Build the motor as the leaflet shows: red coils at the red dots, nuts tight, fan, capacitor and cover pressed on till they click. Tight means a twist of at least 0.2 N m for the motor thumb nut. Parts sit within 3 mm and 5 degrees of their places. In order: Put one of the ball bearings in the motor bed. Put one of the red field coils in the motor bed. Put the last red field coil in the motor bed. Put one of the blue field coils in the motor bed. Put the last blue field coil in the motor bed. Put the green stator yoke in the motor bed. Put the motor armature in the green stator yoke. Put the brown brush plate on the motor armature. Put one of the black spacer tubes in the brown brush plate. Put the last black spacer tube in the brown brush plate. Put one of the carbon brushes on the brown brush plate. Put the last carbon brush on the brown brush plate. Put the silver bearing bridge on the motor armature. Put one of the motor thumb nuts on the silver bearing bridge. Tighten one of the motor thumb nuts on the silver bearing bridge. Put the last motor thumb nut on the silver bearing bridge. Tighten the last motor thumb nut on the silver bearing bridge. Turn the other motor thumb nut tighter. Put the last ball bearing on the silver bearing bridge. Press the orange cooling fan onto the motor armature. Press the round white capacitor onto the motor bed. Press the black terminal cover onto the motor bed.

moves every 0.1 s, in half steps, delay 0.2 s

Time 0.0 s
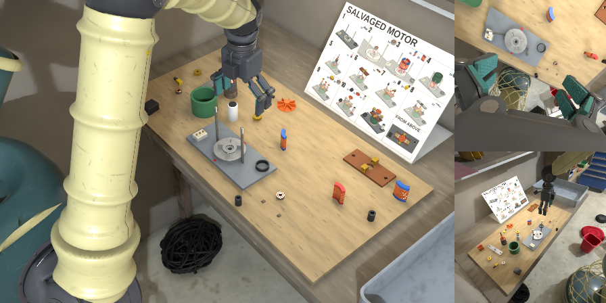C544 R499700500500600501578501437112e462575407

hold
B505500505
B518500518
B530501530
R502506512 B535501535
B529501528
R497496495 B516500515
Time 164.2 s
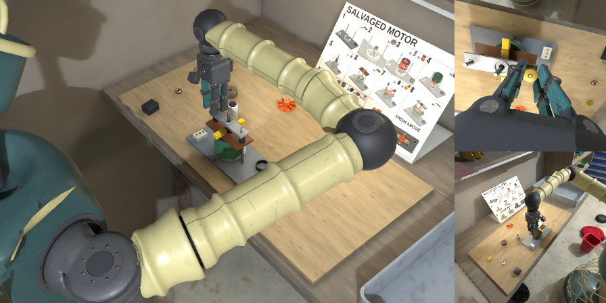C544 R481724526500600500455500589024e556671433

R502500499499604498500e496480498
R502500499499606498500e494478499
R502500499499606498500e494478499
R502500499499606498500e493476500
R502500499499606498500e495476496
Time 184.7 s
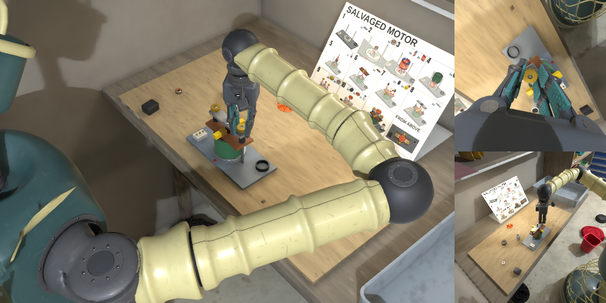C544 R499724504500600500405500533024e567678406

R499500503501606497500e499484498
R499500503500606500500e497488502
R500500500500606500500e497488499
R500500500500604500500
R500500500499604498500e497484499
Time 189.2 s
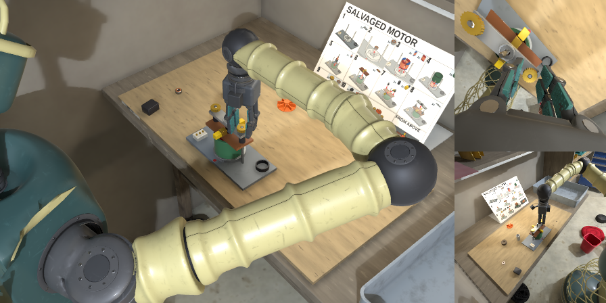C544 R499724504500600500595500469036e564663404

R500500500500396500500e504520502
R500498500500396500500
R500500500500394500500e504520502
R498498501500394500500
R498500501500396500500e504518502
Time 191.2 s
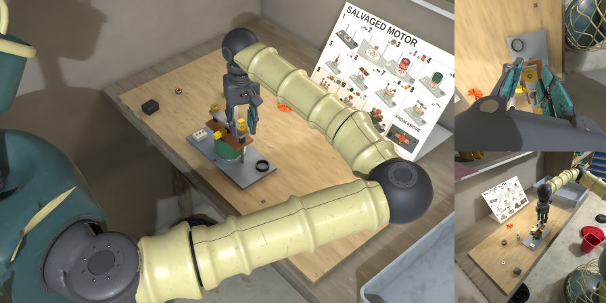C544 R499724504500600500402500479036e567679407

hold
R498500501500500500479
hold
hold
hold
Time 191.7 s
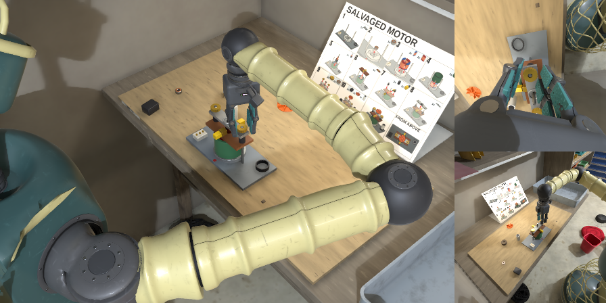C544 R499723504500600500402500478028e567680407

hold
R500500500500522500500
R500500500500552500500
R500500500500578500500e499492498
R500500500500594500500
R500500500500602500500e499490498
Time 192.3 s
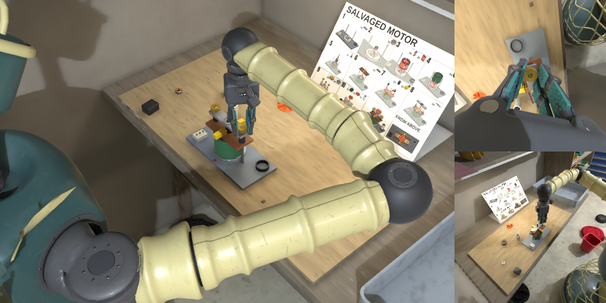C544 R499723504500600500401500490024e567678407

R500500500500604500500
R500500500500606500500e497486499
R500500500499606498500
R500500500499604498500e499488498
R500500500499604498500
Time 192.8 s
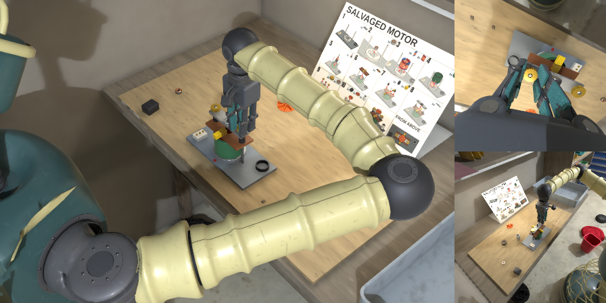C544 R499723504500600500430500572024e566675406

R500500500499606498500e499486498
R500500500499606498500
R500500500499604498500e499486496
R500500500499606498500
R500500500499606498500e499486496
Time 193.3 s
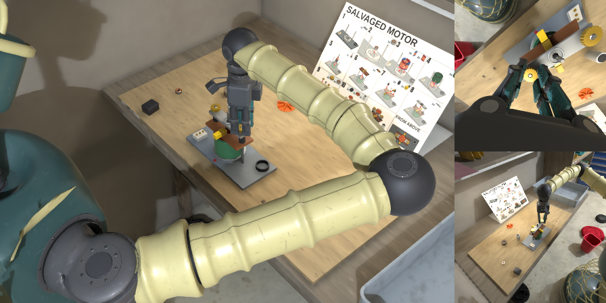C544 R499724504500600500531500595024e566671405

R500500500500604500500
R500500500500604500500e498484497
R500500500499606498500e497484499
R500500500499606498500
R502502499499604498500e496482498
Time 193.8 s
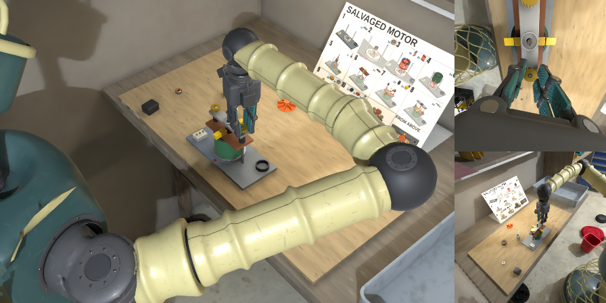C544 R499724504499600500596500527024e565667405

R502502499499604498500
R502502499499604498500e496484498
R502502499499606498500
R502502499499606498500e494482499
R502502499499604498500e496484498
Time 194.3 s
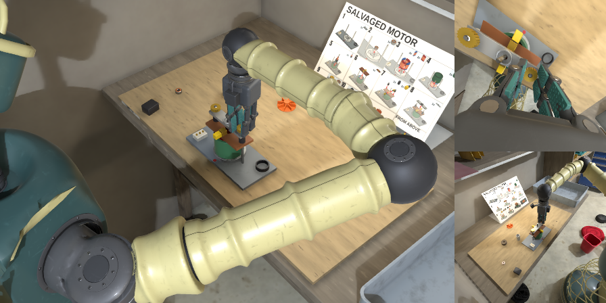C544 R499724504499600500576500435024e564662404

R502502499499604498500e494482499
R502502499499606498500e493478500
R502502499499600498500
R502502499499588498500e492480503
R502502499499566498500
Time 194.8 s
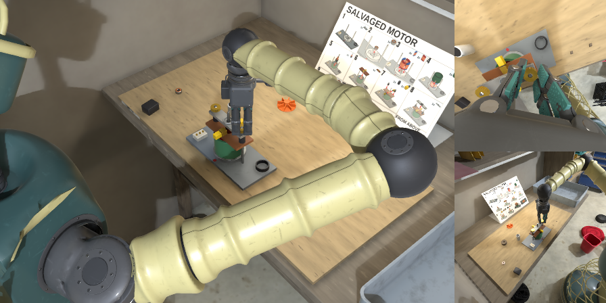C544 R499724504499600500487500401024e563656403

R502502499499534498500
hold
hold
R502502499498498501514
R502502499497498499512
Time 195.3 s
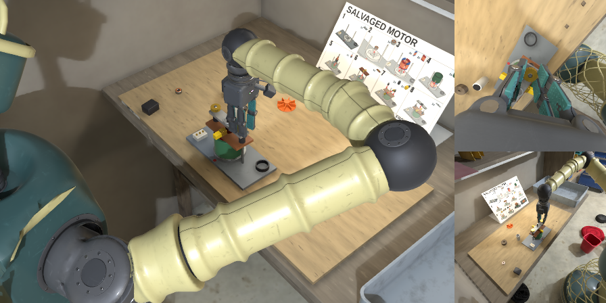C544 R499724504500600500442500419024e561653403

hold
R498498501
R498498501502496499500
R500498500500470500500e504512499
R500500500500440500500
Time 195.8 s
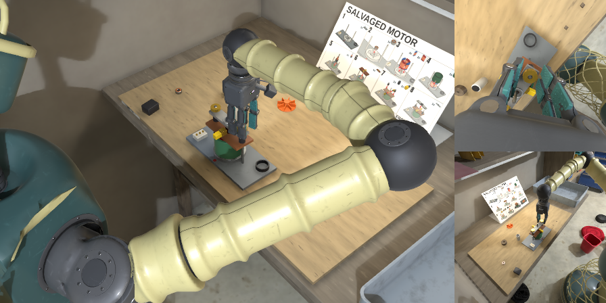C544 R499724504500600499442499418036e561653403

R498502501500416500500e507520500
R497498499501402502500e507522500
R497498499500396500500e508524502
R500500500500396500500
R498502501498396501500e505520504
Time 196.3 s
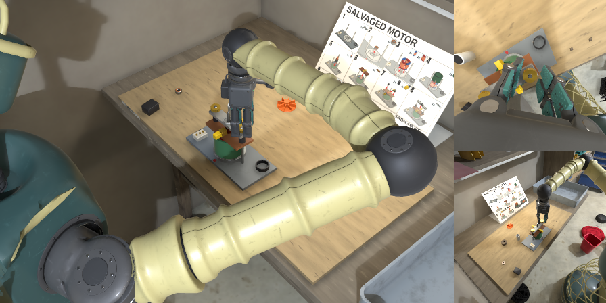C544 R499724504500600500497500400036e563657403

R498500501500396500500e505524504
R500500500500396500500
R500500500500394500500e504518502
R498498501500394500500e505522504
R500500500500396500500
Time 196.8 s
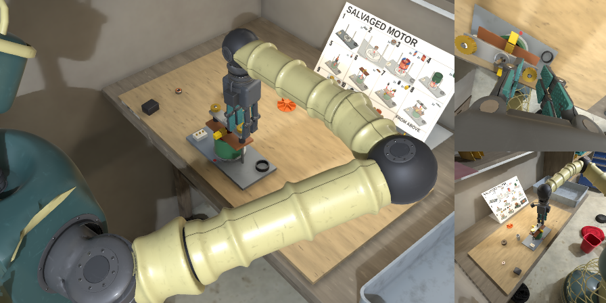C544 R499724504500600500582500442036e564662404

R500500500500396500500e504518502
R497500499500396500500
R498500501500396500500e503520505
R500500500500396500500
R500500500498394501500e504520502
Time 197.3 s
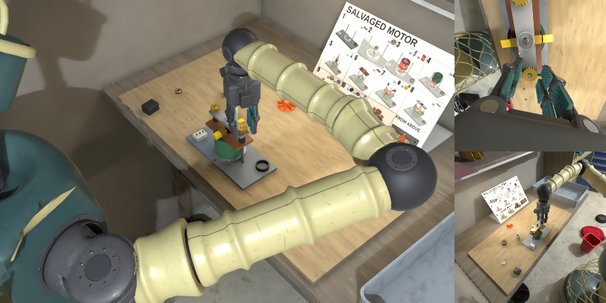C544 R499724504500600500596500527036e565667405

R498500501500394500500
R498502501500396500500e502516503
R499498498500396500500e502518503
R499500498500396500500
R498500501500396500500e502516503
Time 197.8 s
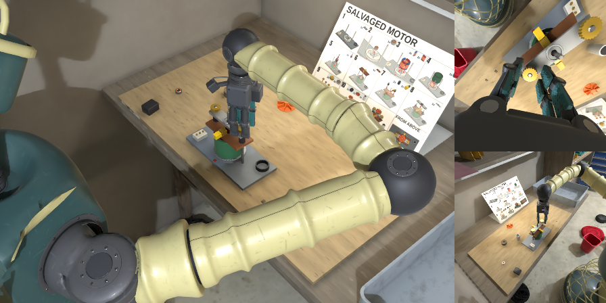C544 R499724505500600500521500598036e566671405

R498498501500396500500
R500500500500394500500e501516504
R500500500500396500500
R500502500498396501500e502518503
R498500501498396501500
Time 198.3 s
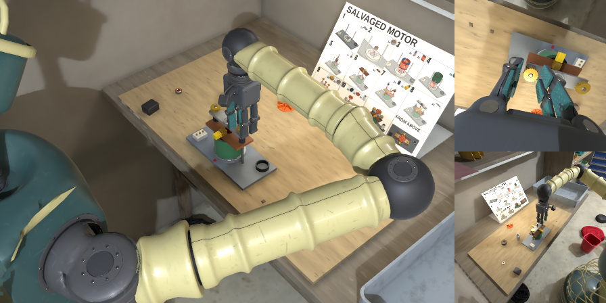C544 R499724504500600500438500578036e567675406

R498500501500404500500e503516501
R497498499501416502500
R499500498500444500500
R500498500500478500500
R498500501500496500500
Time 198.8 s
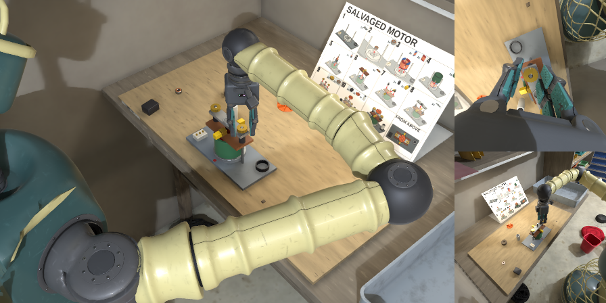C544 R499724504500600500400500496036e567679407

hold
hold
hold
R500498500500500500479
hold
hold
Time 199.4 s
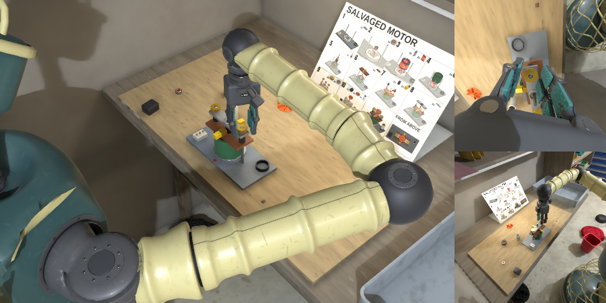C544 R499724504500600500402500479036e567679407

hold
R500500500500510500500e499504503
R500500500500538500500e500500500
R500500500500568500500e499492498
R500500500499590498500e501492497
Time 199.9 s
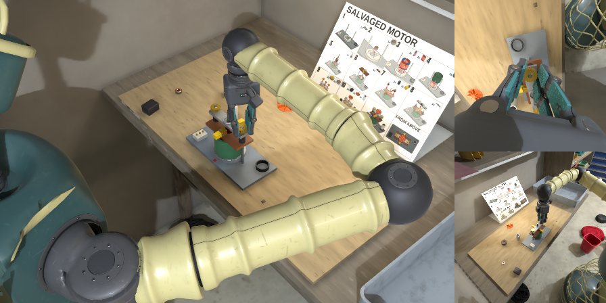C544 R499724504500600500401500485024e567679407

R501500502499602498500
R503500501499604498500e499488498
R503500501501604497500
R503500501501606497500e499486496
R503500501499606498500
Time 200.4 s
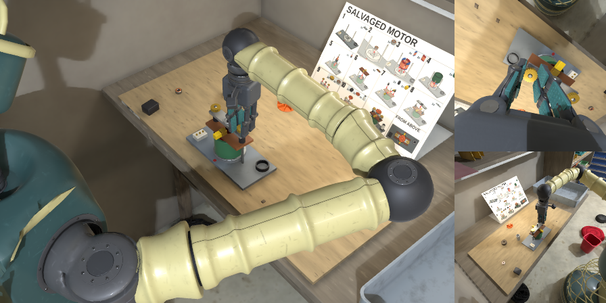C544 R499724504499600499419500559024e567677406

R503500501499604498500e499488498
R502500499499604498500
R502500499501606497500e498484497
R502500499499604498500
R502500499499604498500e497484499
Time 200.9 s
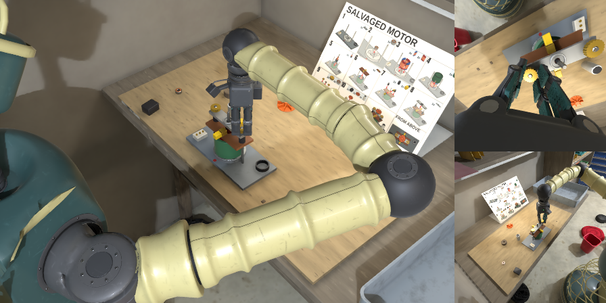C544 R499724504499600500514500599024e566673405

R502500499499606498500
R502500499499606498500e497484499
R502500499499604498500
R502500499499604498500e498484497
R502500499499604498500e498486497
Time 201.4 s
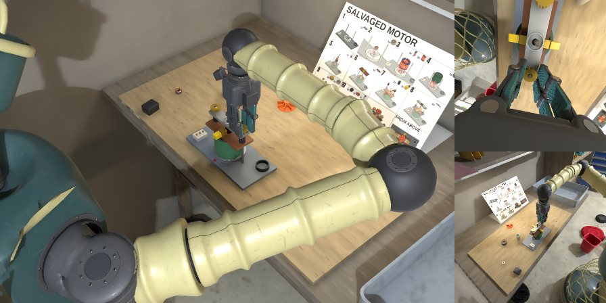C544 R499724505500600500590500543024e565668405

R502500499499606498500
R502500499499606498500e496480498
R502498499499604498500e498486497
R502498499499604498500
R502498499499606498500e494478499
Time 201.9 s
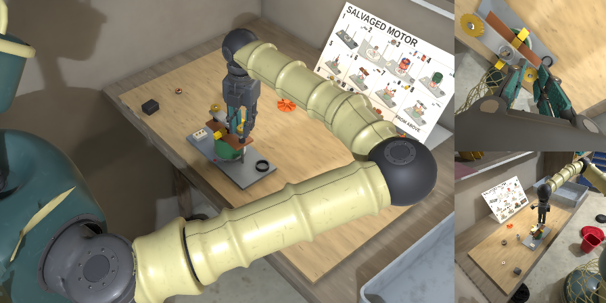C544 R499724505500600500586500449024e564663404

R502498499499606498500
R502498499499606498500e494480499
R502498499499604498500
R502498499499602498500e494480499
R502498499499594498500
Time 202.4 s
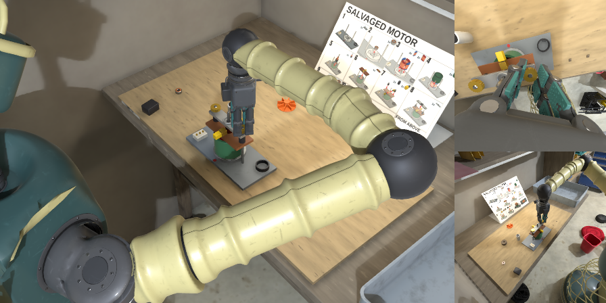C544 R499724504500600500505500400024e563658404

R502498499499578498500e494484499
R502498499499546498500
hold
hold
hold
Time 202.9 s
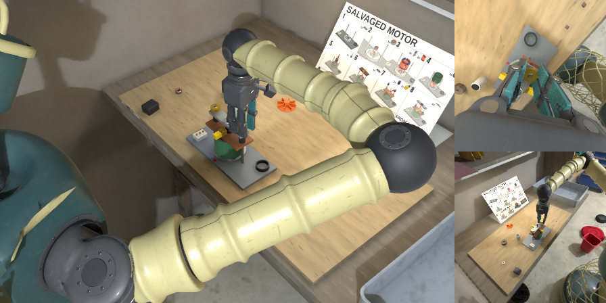C544 R499724504500600500443500418024e562654403

R502498499500500500514
R502498499500500500512
hold
hold
R498500501499482498500
R498500501500452500500e502508503
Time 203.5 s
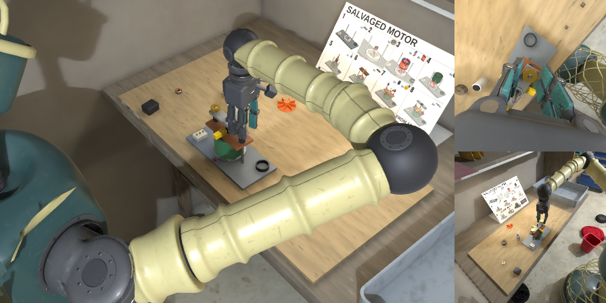C544 R499724504499600500442500418036e562654403

R498500501500424500500e507518503
R500500500500406500500
R500500500500398500500e506520501
R497500499500396500500e507526503
R498500501500396500500
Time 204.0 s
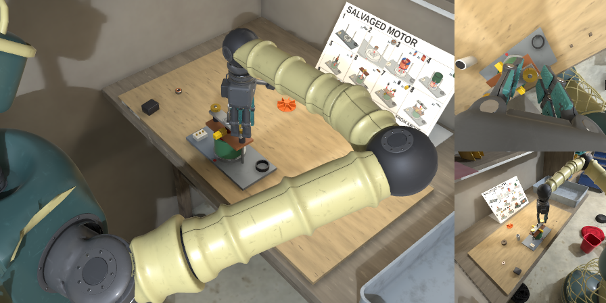C544 R499724504500600500490500401036e563656404

R500500500500394500500e503520505
R500498500500394500500
R500500500498396501500e505522504
R498500501500396500500
R498502501500396500500e506520501
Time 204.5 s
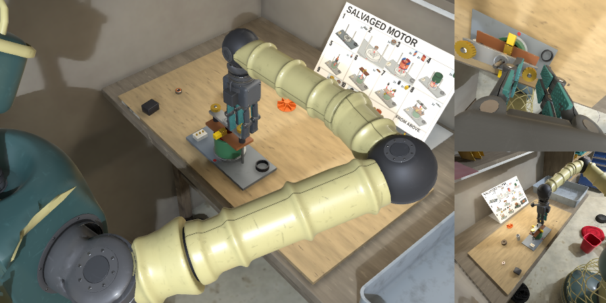C544 R499724504500600500571500429036e564662404

R497500499500396500500e505524504
R499500498500396500500
R500500500500394500500e502516503
R500500500500396500500
R498500501500396500500e502516503
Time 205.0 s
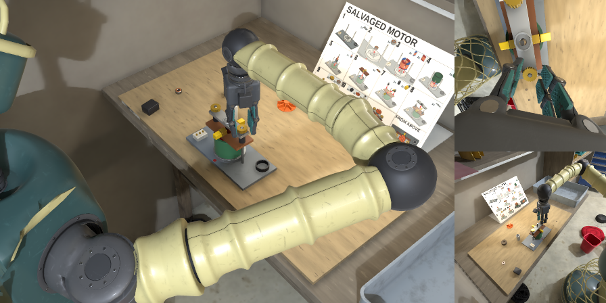C544 R499724504500600500598500519036e565667405

R498498501500396500500e503522505
R498500501498396501500
R500500500500396500500e503514501
R499500498500396500500
R499500498500396500500e502520503
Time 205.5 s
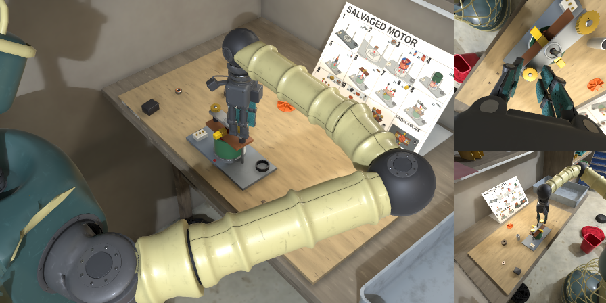C544 R499724505500600500529500596036e566671405

R498498501500396500500
R498500501500394500500e502518503
R498498501500394500500
R500500500500396500500e501512502
R500500500500396500500e503518501
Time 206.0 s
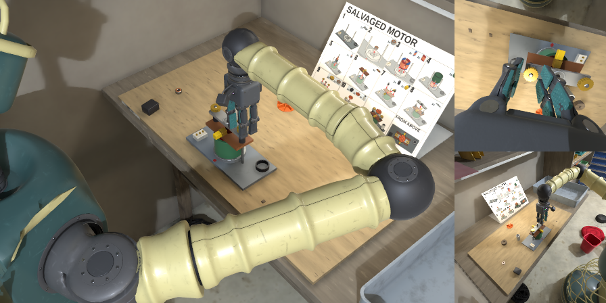C544 R499724504500600500436500577036e567676406

R500502500498400501500
R500500500498410501500e503514501
R498498501500432500500
R497500499500464500500
hold
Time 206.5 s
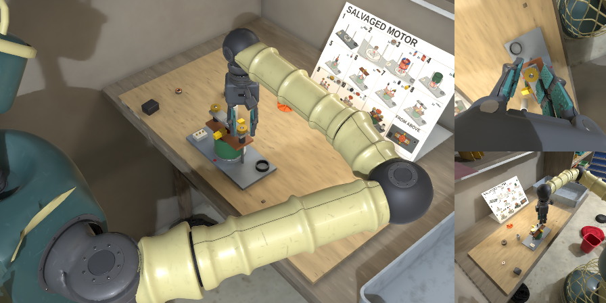C544 R499724504500600499400500495036e567679407

hold
R498500501500502500479
hold
hold
hold
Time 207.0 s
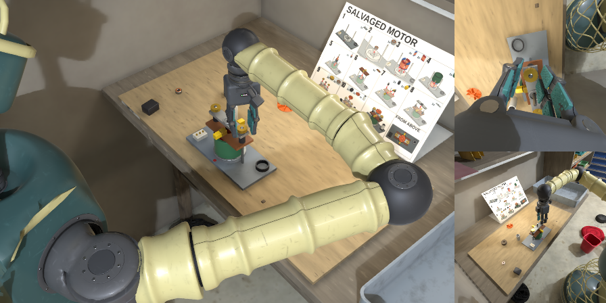C544 R499724504500600499402500480035e567680407

hold
R502498499500526500500
R502498499500558500500e499494498
R502498499500582500500
R502500499500598500500e499490496
